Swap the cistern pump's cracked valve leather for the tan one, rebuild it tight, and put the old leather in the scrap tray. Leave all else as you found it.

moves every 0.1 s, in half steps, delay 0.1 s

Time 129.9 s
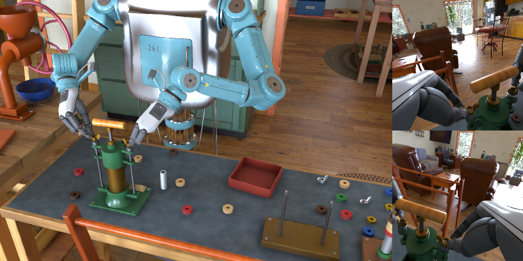C531 R421636479550585483470499405000t515540624i516555626m506545563e381629572 L456637468449585516530501595000t515460624i516444625m507456563e552620511

hold
Rt501505498i501495498 Lt501495498i501505498m500499500
Rt499500500i500499500 Lt500501500i500501500m501500500
Rt500499500i500501500 L500502500i500499500m500501500
Rt500498500i500502500 Lt500502500i500498500m500501500
Rt500498500i500502500 Lt500502500i500498500
Rt500497500i500503500 Lt500503500i500497500
Rt500492500i499508500m500499504 Lt500510500i499491500m500500502
Rt500490500i499509500 Lt500511500i499491500m500500507
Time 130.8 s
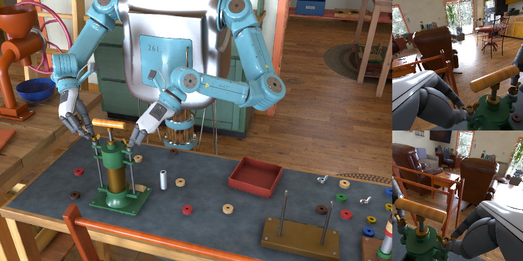C531 R421637479550585484470500405000t515538625i516557626m506545563e381629572 L456637468449585516530501595000t515462624i516442625m507456563e552620511

Rm500499508 Li499494500m500500506
hold
Lm499500502
Rm500500502 Lm499500502
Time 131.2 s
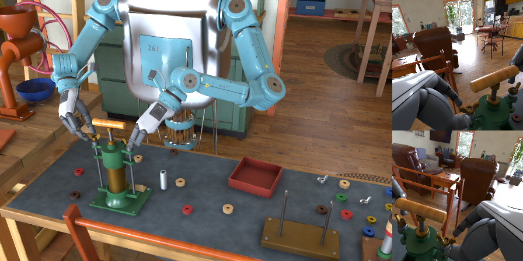C531 R421637479550585484470499405011t515528625i515566626m507543570e381629572 L456637468449585516530501595012t515472624i516434625m507457569e552620511

Rm500500502
Rm500500502 Lm500500502
R501500497502500499500m500500502 L499500498502500499500m500500502
R500502496504498498500 L498500496504502500500m500500502
R498502492505496497500t500495500i500504500 L496502493507504501500t500506500i500494500m500500502
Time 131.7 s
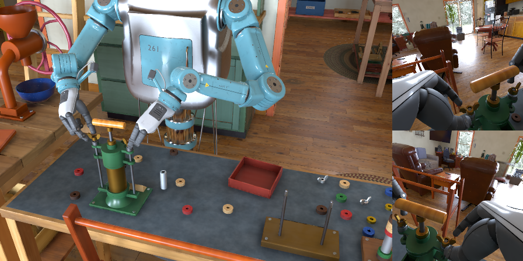C531 R421637479551585484470500405012t515528624i515566626m507543573e381629571 L455637468450585516531500595012t515473624i515434625m506457572e552620511

R496504488506494495500t500490500i500510500 L494502488509506500500t500509500i500490500
R497504486508494494500 L493502486509506500500m500499502
R497504486510494493500 L493504486511506499500t500505500
R497502486509494495500 L494502488511506499500
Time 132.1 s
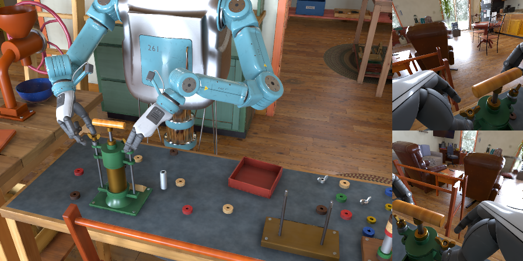C531 R421637476554583491474506404025t515519625i515575626m507543574e381627569 L454638466450583524534494594025t515481624i516425625m506457574e550618509

R497504490507494496500 L495500491507506501500
R497502495 L496500496504504500500
hold
R500500500500500500500
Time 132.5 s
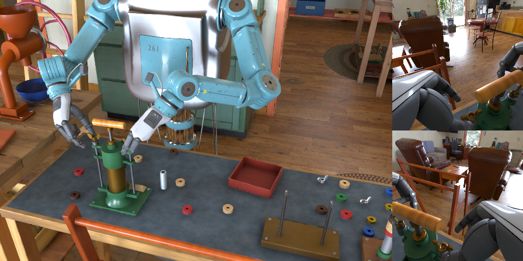C531 R421638475557582496477511403027t515518624i515576626m507543574e382625566 L453638465452582530538489592026t515482624i515424625m506456574e547617507

hold
hold
R512502501 L504502487
R523502502 L505502475
R529504499 L500502473
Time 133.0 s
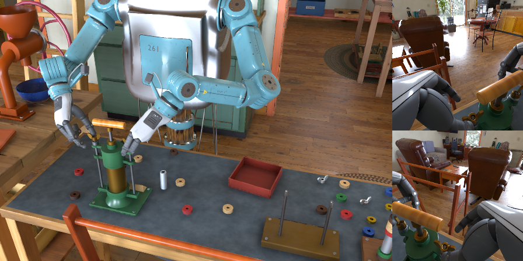C531 R422638475557582496477511403027t515518624i515576626m507543574e382625565 L454638463452582530538489592027t515482624i515424625m506456574e547616507

R528504493 L494502474
R523502484 L485502479
R520500477 L478502484t500497500
R511500472 L476502492
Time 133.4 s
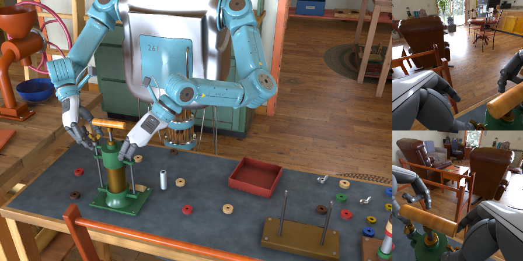C531 R427639473557582496477511403027t515518624i515576626m507543574e385626563 L452638458452582530538488592029t515485625i515424625m506456574e544615506

R502498472 L471502501
R491496473 L471502508t502496499
R484496477t501502500 L471502514t503496499
R475496486t501503500 L478502522t503498500
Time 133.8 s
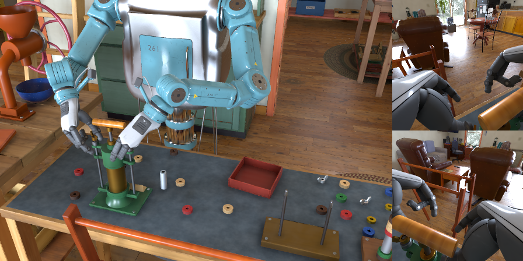C531 R427638467557582496478511403029t515515625i515576626m507543574e388623559 L446639459452582530538489592025t513481624i515424625m506456574e539615505

R470496493 L485500528
R468498503t499504499 L492500529t502502501
R470500511t498504499 L499500530
R476502519t497503499 L509502527t502505500
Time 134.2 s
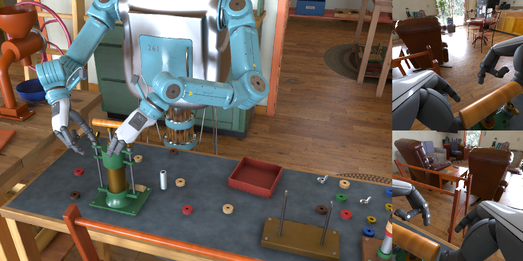C531 R422637466557582496477511403026t518518624i515576626m507543574e386622558 L444638464452582530538489592022t516478624i515424625m506456574e538616506

R481502525t496501500 L515502521t500505500
R492502529 L522500513t499505500
R499502530t497498500 L528498506t498505500
R511504526t498497500 L530498496
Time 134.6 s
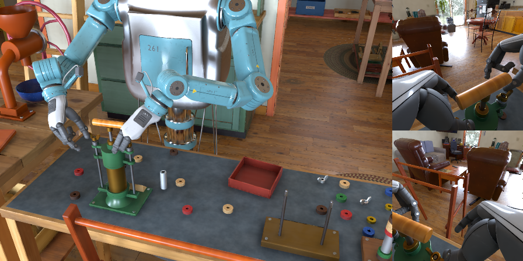C531 R419638472557582496477511403023t515522624i515576626m507543574e382623563 L447638468452582530538489592027t517482624i515424625m506456574e542618507

R517504521t498495501 L528498488t498502500
R524504512t499495501 L524498481t498500500
R530504505t501494501 L520500478t497499500
R532504497 L513500473
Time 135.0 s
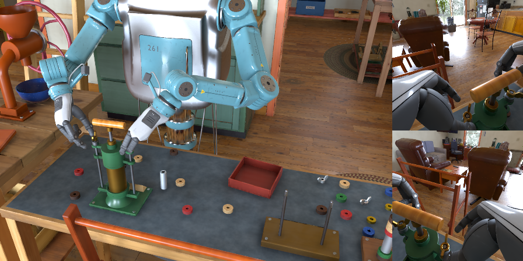C531 R422638475557582496477511403025t512520624i515576626m507543574e382626566 L452638465452582530538489592030t517485624i515424625m506456574e546617508

R530504489t502496500 L508500471t497497500
R526500480t503497500 L497500472
R519500475t504499500 L490502476t498496500
R508498471 L482502482t499495500
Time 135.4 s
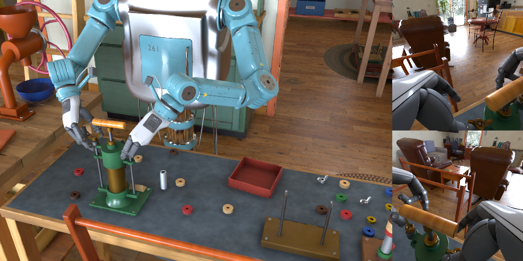C531 R428639472557582496478511403031t514514624i515576626m507543574e387625562 L453638459452582530538489592030t514485624i515424625m506456574e544616506

R496498470t503502500 L476502488t500495500e480492492
R487496475t503503500 L471504497t501495500e479494493
R481496480t502504500 L470504504t502495500
R473498487t501505500 L472502512
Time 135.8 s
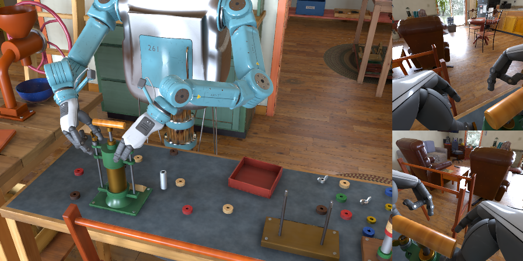C531 R427638467557582496478511403031t517514624i515576626m507543574e388624559 L449639458452582530538489592027t512482624i515424625m506456574e541615505

R470496495t500506500 L475500517t504498500
R469498505t498506500 L480500523
R471500513 L488502529t503502500
R475502522t496503500 L495500530
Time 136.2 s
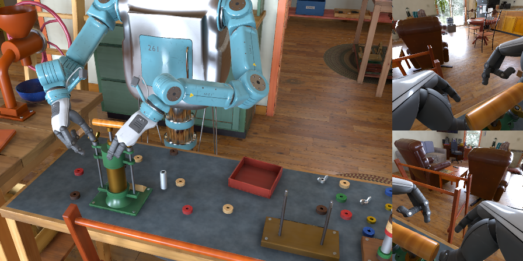C531 R422638467557582496477511403026t519519625i515576626m507543574e386622559 L444639462452582530538489592022t514478624i515424625m506456574e538615505

R482504527t495501500 L504500530t503504500
R494502528 L513502525t502505500
R503504528t496498500 L521502519t500506500
R514502524t498497500 L525500510
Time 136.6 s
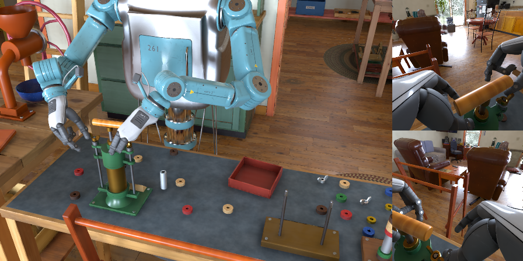C531 R419638472557582496477511403022t515523624i515576626m507543574e383624563 L445639467452582530538489592024t518480624i515424625m506456574e540617507

R520504521t498495500 L528498502t498504500
R526504512t499494500 L529498492t497503500
R530504503t501493500e507502496 L529498486
R532504493 L523498479t497500500
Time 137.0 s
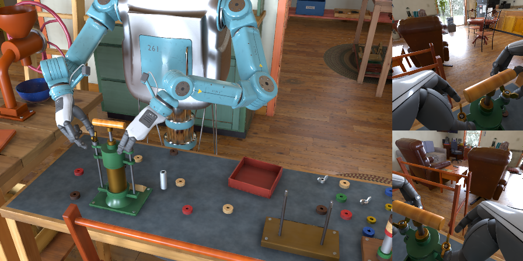C531 R423639475557582496477511403025t512520624i515576626m507543574e383626566 L451639467452582530537489592030t517485624i515424625m506456574e545618508

R529502486t503496500 L517500476t497499500
R523500479 L511500472t497498500
R516500474t504500500 L503500471t498497500
R506498472 L494502474t498496500
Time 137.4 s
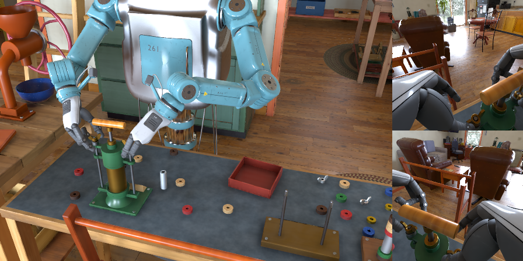C531 R428639472557582496478511403031t513514624i515576626m507543574e385626563 L454639462452582530538489592031t515486624i515424625m506456574e547616507

R495498473t503503500 L487502479t499495500
R489498479t503504500 L483502484t500495500
R487498484 L483502488t500495500
R487498488t501505500 L484502495t501495500
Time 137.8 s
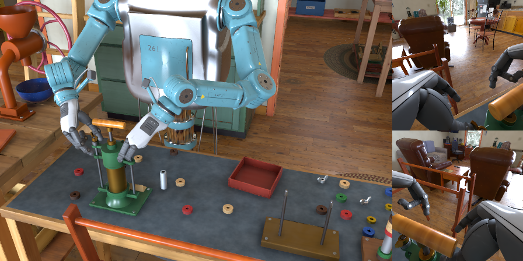C531 R427639467557582496478511403030t517514624i515576626m507543574e387623559 L451639458452582530538489592028t513484625i515424625m506456574e543615506

R487498493t500505500 L486502498
R491500496t499505500 L491500500t503497500
R495500498 Lt503499500
Rt498504500 Lt503500500
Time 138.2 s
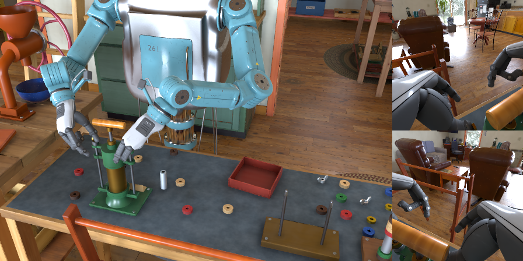C531 R425639466557582496477511403027t518518624i515576626m507543574e387622558 L449639457452582530538489592024t513479624i515424625m506456574e541615505

Rt497503500 Lt503501500
Rt497503500 Lt503502500
Rt497502500
R496500500t497502500 L496500502t503503500
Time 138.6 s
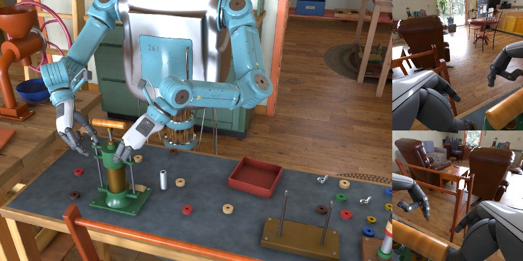C531 R425638466557582496477511403026t517519625i515576626m507543574e387622558 L449639457452582530538489592024t514479624i515424625m506456574e541615505

R491500500 L491500505
R487500502t497502499 L488500506t504504500
R487500502 L488500506t504505500
R487500502t497501499 L489500505
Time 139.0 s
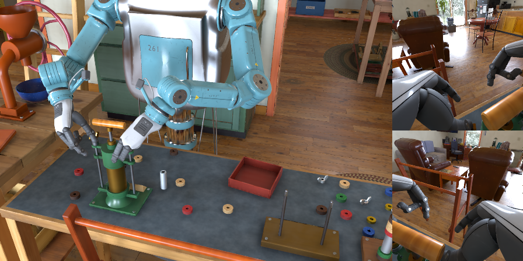C531 R424638466557582496477511403025t516519625i515576626m507543574e386622558 L448639458452582530538489592024t515480624i515424625m506456574e540615505

R488500504 L490500507t503504500
R489500505t497500500 L490500507t502503501
R490500507t497499500 L489502510
R490500507 L491502509t501502501
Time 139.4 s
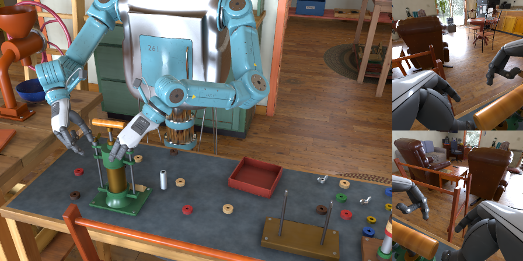C531 R422638467557582496477511403025t515520624i515576626m507543574e385622559 L446639459452582530538489592028t517483624i515424625m506456574e539615505

R492500506t497498500 L492500511t500502500
R493500508 L493500513
R494500510t498497500 L495500512t500501500
R494500510 L495502512
